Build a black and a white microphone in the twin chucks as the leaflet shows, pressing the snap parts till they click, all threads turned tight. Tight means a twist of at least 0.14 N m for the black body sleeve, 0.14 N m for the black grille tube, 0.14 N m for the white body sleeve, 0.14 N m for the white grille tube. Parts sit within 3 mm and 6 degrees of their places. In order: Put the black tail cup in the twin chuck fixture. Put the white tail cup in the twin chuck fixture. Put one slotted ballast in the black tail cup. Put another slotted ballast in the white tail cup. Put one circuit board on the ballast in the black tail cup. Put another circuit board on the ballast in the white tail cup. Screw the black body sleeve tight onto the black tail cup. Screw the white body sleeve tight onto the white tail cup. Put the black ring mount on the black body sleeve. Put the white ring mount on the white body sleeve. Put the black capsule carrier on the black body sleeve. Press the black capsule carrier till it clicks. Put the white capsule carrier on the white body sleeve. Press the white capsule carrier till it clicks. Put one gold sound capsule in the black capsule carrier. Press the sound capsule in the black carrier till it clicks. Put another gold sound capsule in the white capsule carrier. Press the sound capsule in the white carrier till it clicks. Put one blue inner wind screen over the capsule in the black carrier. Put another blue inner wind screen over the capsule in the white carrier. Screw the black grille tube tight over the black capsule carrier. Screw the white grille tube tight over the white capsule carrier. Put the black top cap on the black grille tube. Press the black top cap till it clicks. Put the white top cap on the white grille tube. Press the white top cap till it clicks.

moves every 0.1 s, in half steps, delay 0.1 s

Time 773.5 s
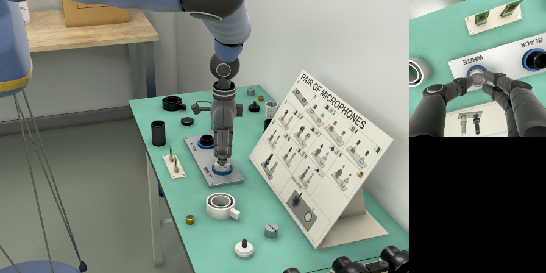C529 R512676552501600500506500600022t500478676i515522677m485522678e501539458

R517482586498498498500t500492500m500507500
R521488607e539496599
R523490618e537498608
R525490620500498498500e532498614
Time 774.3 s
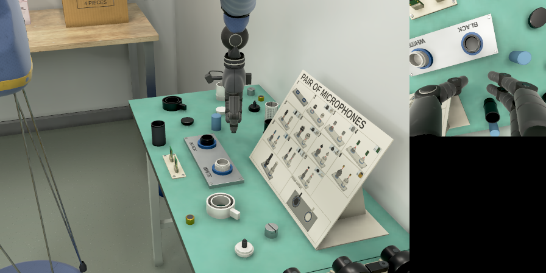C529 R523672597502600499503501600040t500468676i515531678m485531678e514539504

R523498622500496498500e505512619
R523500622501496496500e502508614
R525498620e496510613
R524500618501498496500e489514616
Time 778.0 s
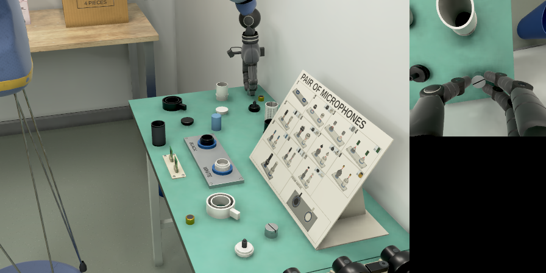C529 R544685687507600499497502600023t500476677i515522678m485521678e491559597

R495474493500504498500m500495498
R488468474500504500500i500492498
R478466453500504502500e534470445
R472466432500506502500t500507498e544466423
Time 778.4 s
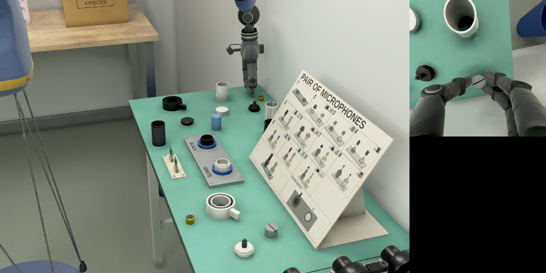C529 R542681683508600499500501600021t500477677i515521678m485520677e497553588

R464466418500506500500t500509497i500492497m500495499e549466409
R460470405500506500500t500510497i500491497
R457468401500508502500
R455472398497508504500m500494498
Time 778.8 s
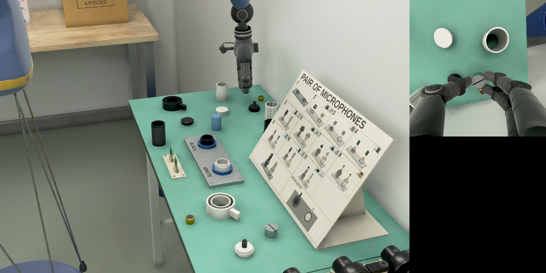C529 R534674665509600499505500600021t500477677i515521678m485520678e508545564

R455476398497508504500e529482406
R455476398498508502500e525480405
R453478398498508502500e522484402
R454482396500508502500
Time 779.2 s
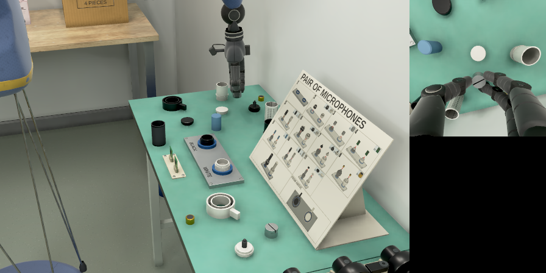C529 R525669643509600498511501599021t500477677i515521678m485520678e514540542

R456486397498508502500
R456488397498508502500
R453492398497508504500e504496409
R454496396497506504500e501498407
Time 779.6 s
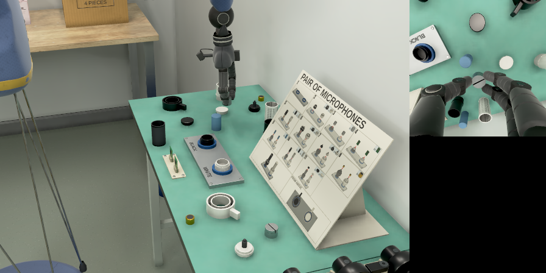C529 R515667620508600498517500599021t500477677i515521678m485520678e515539520

R456500397498506502500e498500408
R457508401498508502500e495504414
R461512412498506502500
R467520425498506502500
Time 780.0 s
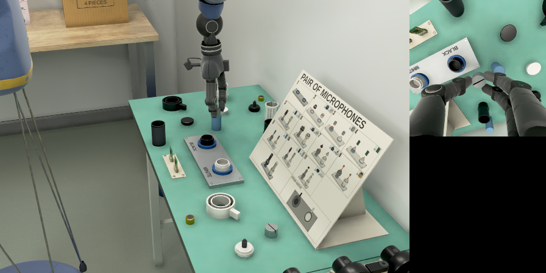C529 R506668598508600498522501598021t500477677i515521678m485520678e514539501

R476514443500506502500
R483518460
R490516478498504500500i500490496m500495498
R493508493
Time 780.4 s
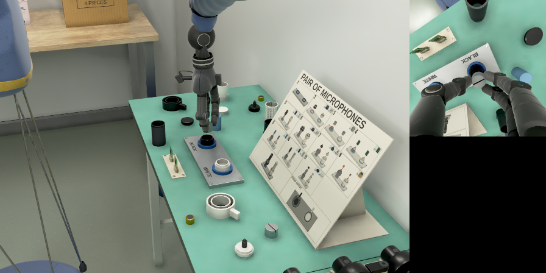C529 R501672587507600497525501597021t500477677i515521678m485520678e513542493

hold
hold
hold
hold
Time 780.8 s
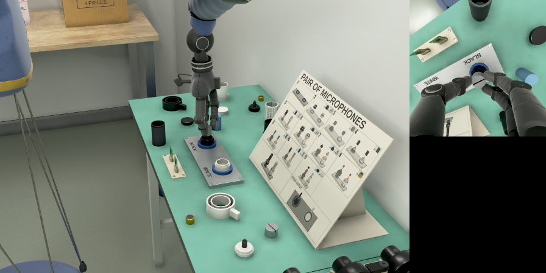C529 R501673586507600496526502597021t500477677i515520678m485520677e513543493

hold
hold
R497496504
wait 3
R498502502502504500500
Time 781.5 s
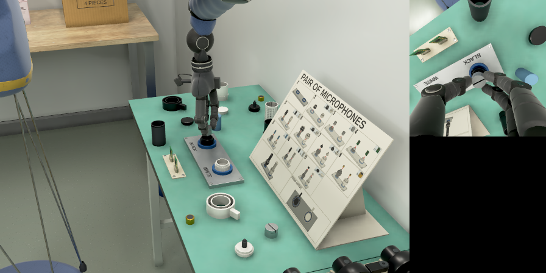C529 R501673586507600496526502597021t500477677i515520678m485520677e513543493

R498508502502506500500
R498510502
R498508502500502500500
R498508502e500504500
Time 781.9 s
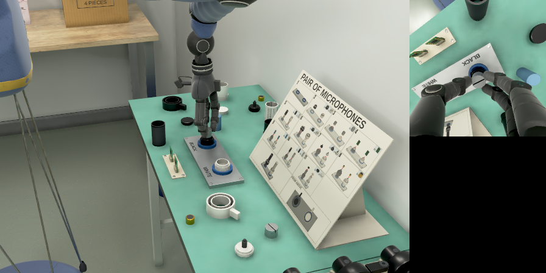C529 R501676586507600497529501596021t500477677i515520678m485520677e513545493

R498508502
R498508502
R498510502m500496499
R498506502
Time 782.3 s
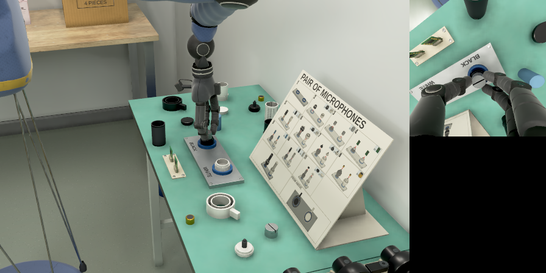C529 R501678587506600497529501596021t500477677i515520678m485520677e513546494

R498504500
hold
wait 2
R498498502t500505498i500495498m500498499
Rt500499500i500499500m500499500
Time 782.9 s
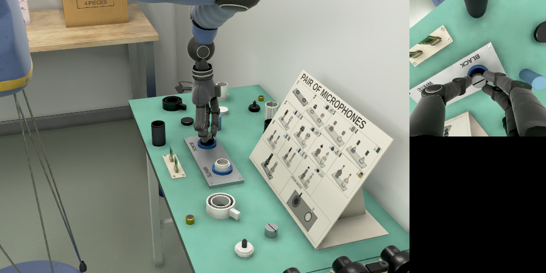C529 R501679586507600497529501596021t500477677i515521678m485520678e513546494

Rt500498500i500502500m500502500
Rt500498500i500503500m500503500
Rt500497500i500504500m500505500
Rt500493500i500509500m500508500
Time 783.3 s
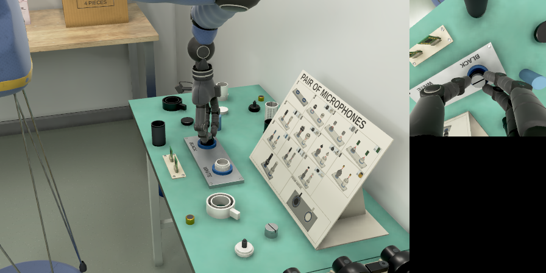C529 R501679587507600497529501596026t500474677i515523678m485522678e513546494

Ri500507500m500507500
hold
Rm500503500
hold
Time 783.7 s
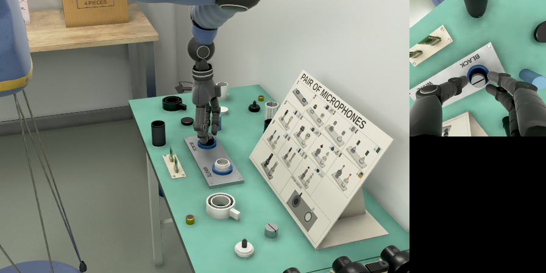C529 R501679587507600497529501596040t500468677i515530678m485530678e513546494

R496486501
R498468502
R502456488500500502500
R510450465
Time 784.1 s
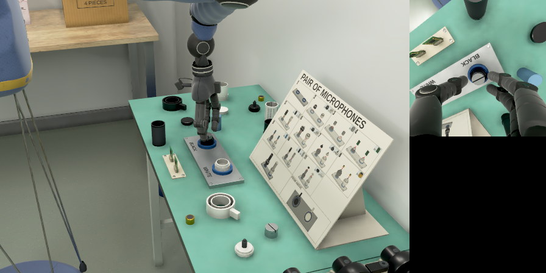C529 R502674585506600497529501596040t500468677i515530678m485531678e513543491

R520460434502500502500e480474419
R529480408e470482393
R538494391e462494382
R539502385500500502500e456500382
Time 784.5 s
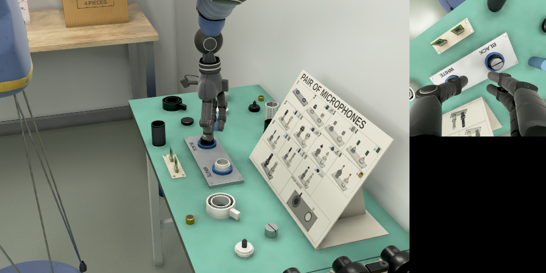C529 R508669567505600498529500596040t500468677i515530678m485531678e506539470

R539504385e451500386
R539506387500500502500e448506393
R541506387e445504399
R539510385500500500500e442506404
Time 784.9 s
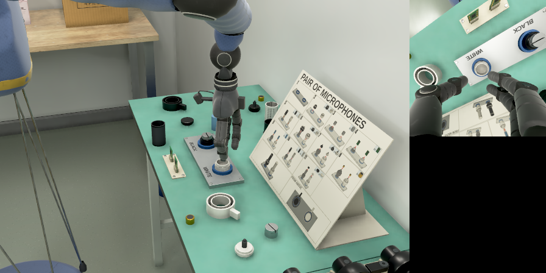C529 R517671541503600499529500596040t500468677i515530678m485531678e495539446

R541506385500500500500e441502410
R541508385e442510418
R541508387500500500500e444512429
R541506387e446506437
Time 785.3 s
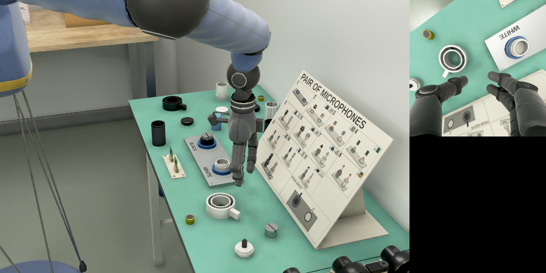C529 R526674515502600499529500596040t500468677i515530678m485531678e481540428

R540506391500500500500e451504444
R539510395500500502500e458508454
R534510411e468508466
R528512426e476508475
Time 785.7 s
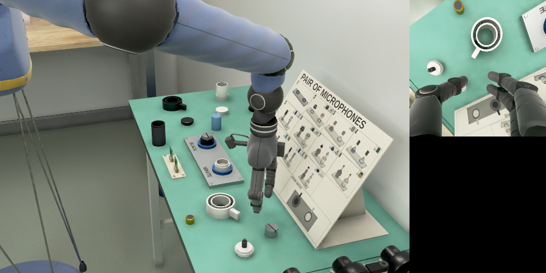C529 R535676493501600500528500596040t500468677i515530678m485531678e472541418

R522510443500502500500
R512512466
R505510483
R501502492
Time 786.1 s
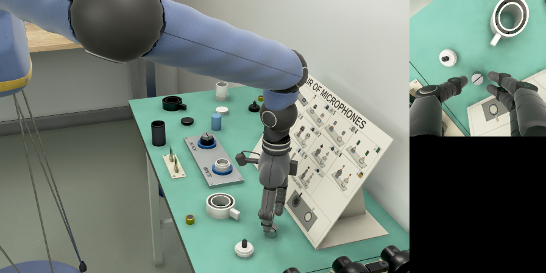C529 R538679484500600501529499596040t500468677i515530678m485531678e469542416

hold
hold
hold
hold
R499506504t500505500i500496500m500496500
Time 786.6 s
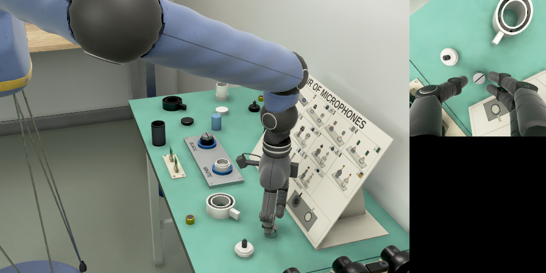C529 R538679483500600500529500596040t500468677i515530678m485531678e469542415

R499518504t500506500i500495500m500495500
R500522502t500506500i500495500
R500518502t500506500i500495500m500495500
R498512502500500500500t500506500i500495500m500495500
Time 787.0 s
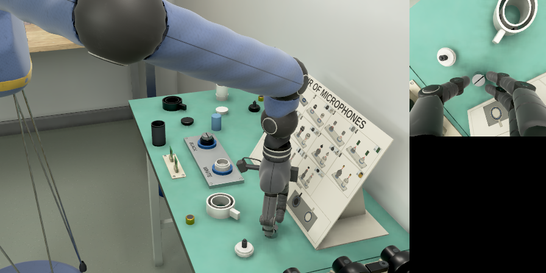C529 R539684483500600500529500596030t500473677i515526678m485526678e471544417

R498506502t500506500i500495500
Rt500500499i500495500m500495500
Rt500502499i500499500m500499500
Rt500506498i500498499m500497499
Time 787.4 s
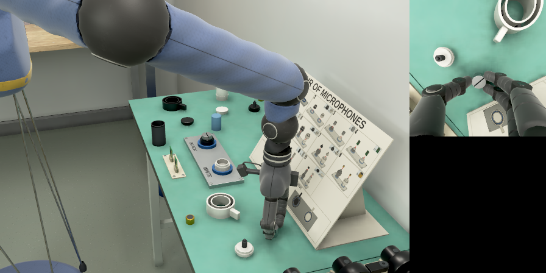C529 R539685484500600500529500596023t500476677i515521678m485522678e471544417

Rt500511497i500496498m500496498
Rt500512496i500493498m500494498
R496484501i500493498m500493498
R495472507500502500500
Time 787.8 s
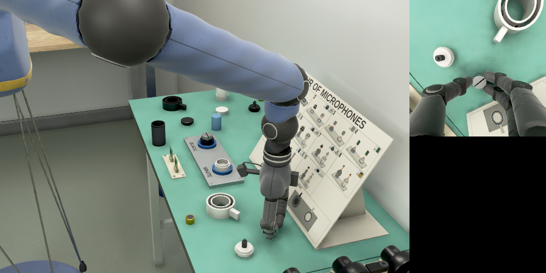C529 R539685484500600500529500596021t500479676i515522678m485522678e471544417

R489466525500506500500
R482464544500506500500t500509497i500492497m500492497
R472464566500506500500
R465468583500508500500
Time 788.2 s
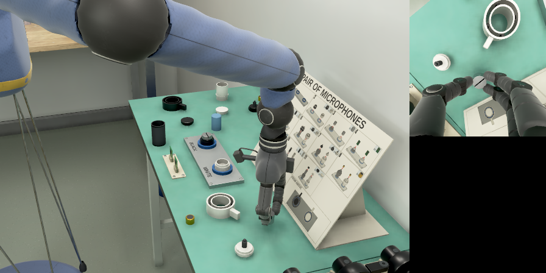C529 R535678493500600501533499594020t500479676i515521678m485522678e472543418

R461474595498508502500e540486540
R458476600500508502500e544482547
R457478604500508500500e545492553
R455480602500508500500e543500553
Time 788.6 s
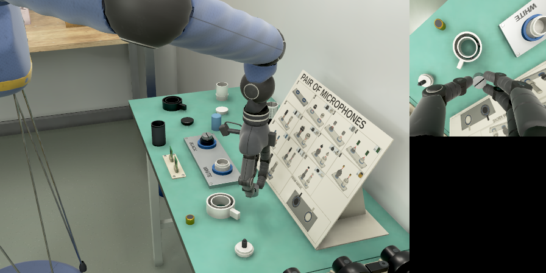C529 R527673514501600500539500592020t500479676i515521678m485522678e481540428

R455482604502508502500e545500557
R457484602502508502500e546496561
R458488598500506500500
R461492593500506500500
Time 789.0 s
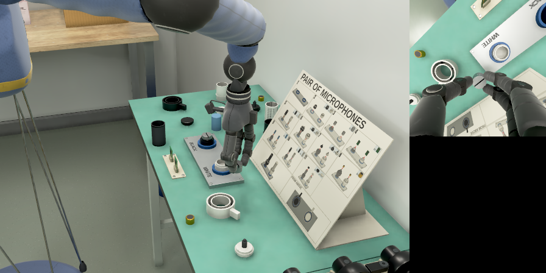C529 R518670536500600500544500590020t500479676i515521678m485522678e492539442

R466498577500506500500
R473504560502506500500e526506547
R480510541502506500500
R488512524
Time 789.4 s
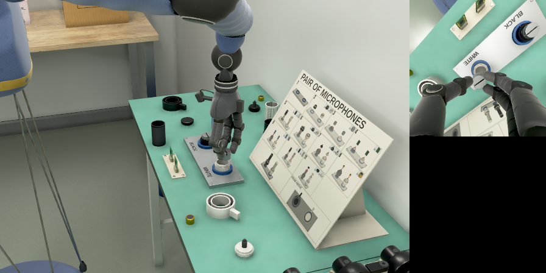C529 R513671549500600500548500588020t500479676i515521678m485522678e497540451

R494508509
hold
hold
R496496501500502500500
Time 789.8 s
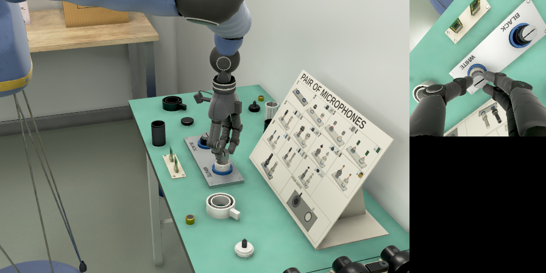C529 R512673551500600500549500587020t500479676i515521678m485522678e499541454

hold
R498496502500500500500
hold
R496496499500496498500
R494496497502492498500
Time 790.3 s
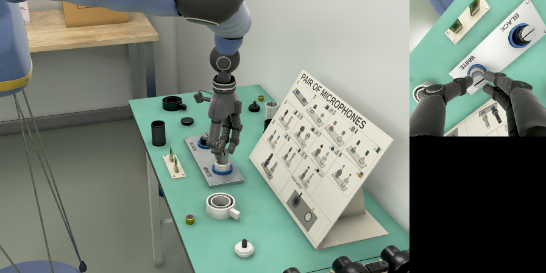C529 R512673551500600500549500587020t500479676i515521678m485522678e499542454

R494496497502492498500
R494498497502492498500
R496500499
R498504502
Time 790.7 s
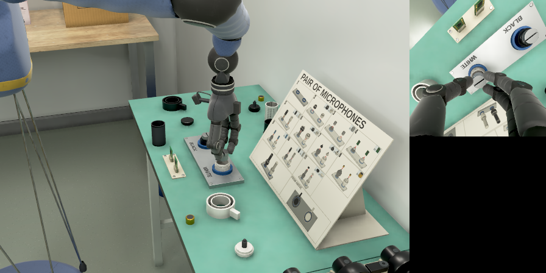C529 R512674550501600502544498590020t500479676i515521678m485522678e498542452

R498506502
R498508502
R498508502
R498508502
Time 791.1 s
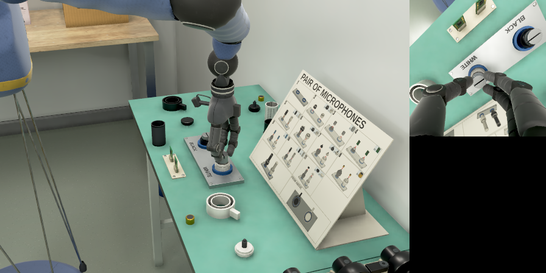C529 R512676550501600502544498590020t500479676i515521678m485522678e498543452

R498508502
R498508500
R496506499
R496504501
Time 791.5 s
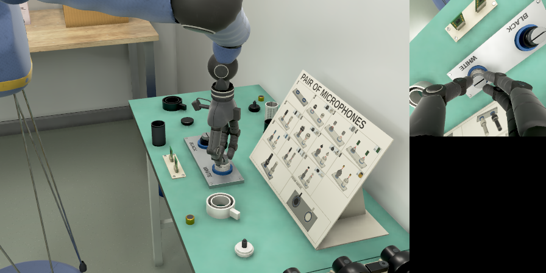C529 R512678550501600502544498590020t500479676i515521678m485522678e498545452

R498500502
hold
hold
hold
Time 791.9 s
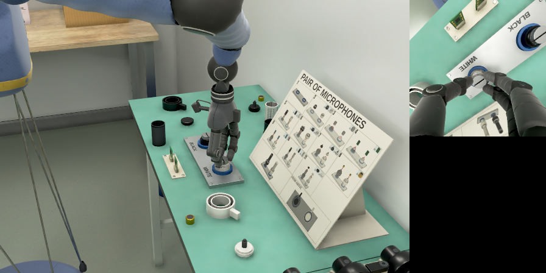C529 R512679550501600502544498590020t500479676i515521678m485522677e498545452

R498498502t500505499i500496499m500496499
Rt500501500i500499500m500499500
Rt500499500i500502500m500502500
Rt500497500i500503500m500503500
Rt500496500i500504500m500504500
hold
Rt500497500
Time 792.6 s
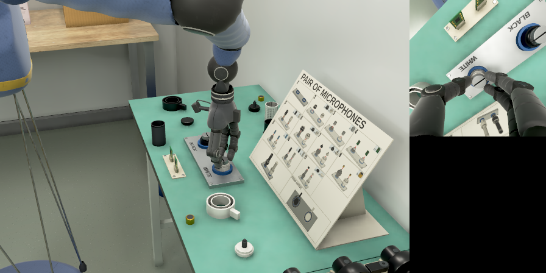C529 R512679550501600502544498590030t500474677i515525678m485526678e498545453

Rm500501500
R498490500i500501500
R498478500
R493466503498480500500e500482500
R486456508498446502500e503472507
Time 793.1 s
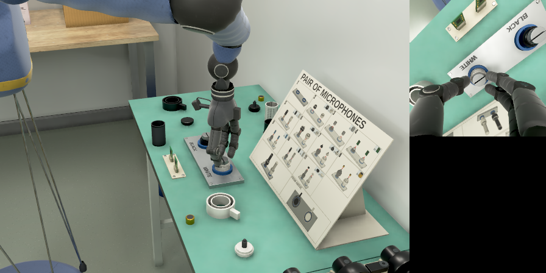C529 R511675550501600502538498592031t500473677i515526678m485527678e498543452

R471458515497422504500e506472511
R449468523499414504500e510478524
R435478533499412504500e515484529
R427488534499412506500e518492536
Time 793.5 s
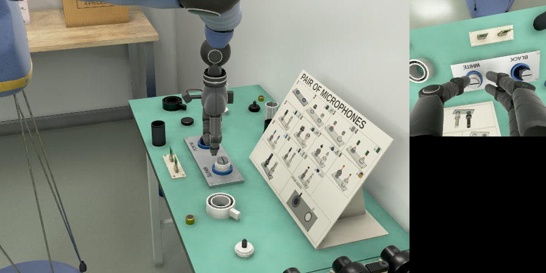C529 R502669555498600500477499597032t500472677i515526678m485527678e500537457

R427492536501414506500e519490542
R427496536503414507500
R429500532503416507500
R432506530503414507500e519504544
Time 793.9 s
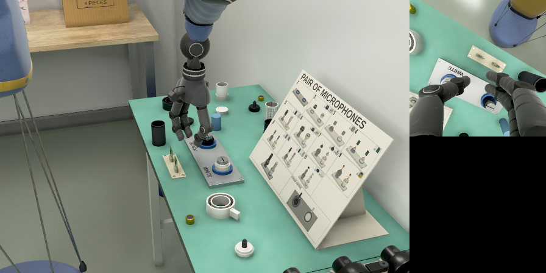C529 R487668562494600499423496563032t500472677i515526678m485527678e505536467

R440510528505414507500e516504546
R455514524507416507500e512506537
R469516515506414509500
R482516507507414507500
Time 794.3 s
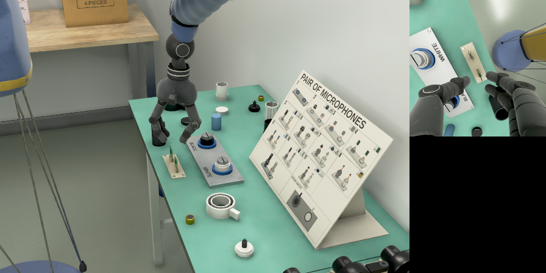C529 R477672567490599497401490502032t500472677i515526678m485527678e508537477

R491512504507434505500
R496506501504468503500
hold
hold
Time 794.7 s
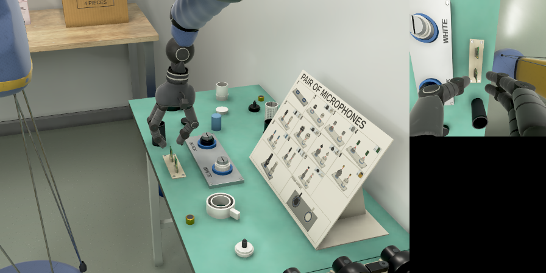C529 R476674567488599497405488472032t500472677i515526678m485527678e509538478

R496510501t500505500i500496500m500496500
R496526501t500506500i500495500m500495500e502514502
R498530502t500506500i500495500
R498526502t500506500i500495500m500495500
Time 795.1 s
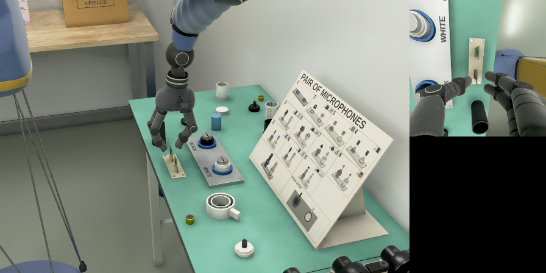C529 R476678567488599497405488472022t500478677i515522678m485523678e510540480

R496520501t500506500i500495500m500495500
R496510501t500506500i500495500
R498502502t500506500i500495500m500495500
Rt500506500i500495500m500495500
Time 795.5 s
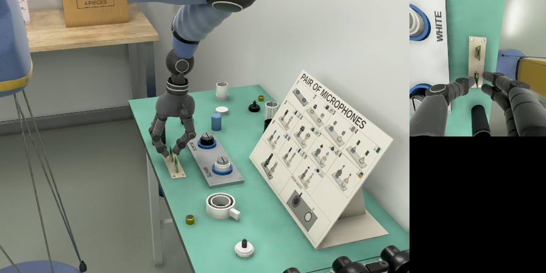C529 R475682567488599497405488472010t500485677i515517678m485518678e510543480

Rt500506500i500495500m500495500
Rt500505500i500495500m500495500
R498496502t500501500i500495500m500495500
R498484502t500500499i500495500m500495500
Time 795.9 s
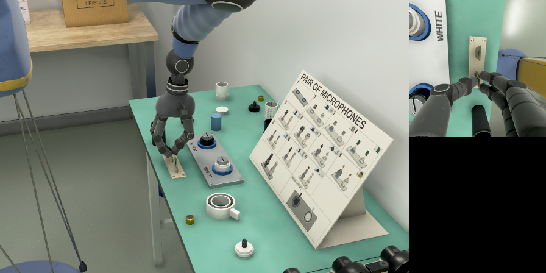C529 R476682567488599497405488472001t500489678i515512679m485513678e510543480

R500470502t500503499i500499500m500499500
R507456507t500516493i500491496m500492496
R516446515t500528485i500483491m500483491
R539446533t500534479i500475486m500475487e502464511
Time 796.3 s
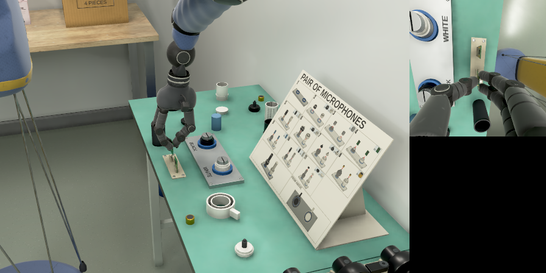C529 R478673569489599497405488472000t500491676i515510678m485511678e509538479

R562452552m500475487e507460532
R575464560
R577472559t500531481
R568484551
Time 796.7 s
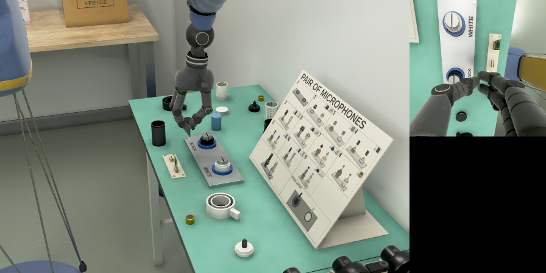C529 R493665581488599496405488472000t500492676i515510678m485511678e511531488

R551496542
R530508528e506504525
R516514515e503508515
R505512505e502510502
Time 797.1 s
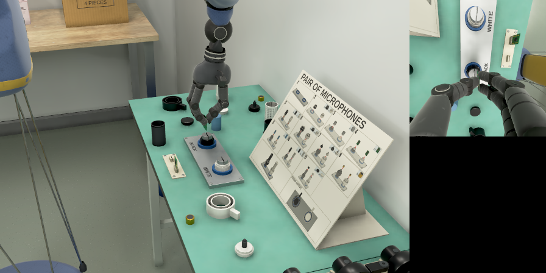C529 R502667587488599496405487472000t500492676i515510678m485511678e512531494

Re500506498
hold
hold
R498506502502506498500
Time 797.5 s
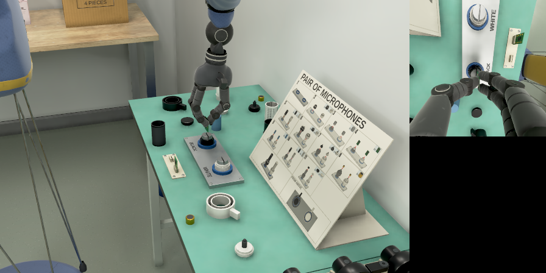C529 R502668587488599497405488472000t500492676i515510678m485511678e513532494

R500512502502512498500
R500512502
R498506502
R498504502
